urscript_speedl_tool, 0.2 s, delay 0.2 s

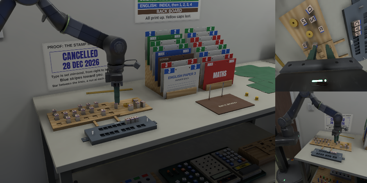R -89 428 1032, 0 100 -1, 12 -1 -99, 31. Base. Camera 1343, 0 36 93, 100 0 0

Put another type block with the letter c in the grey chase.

speedl(in_tool([-0.007, -0.015, 0.012, 0.04, 0.01, 0.14]), a=5)
rq_move(184)
set_base([0.000, 0.000, 0.00])
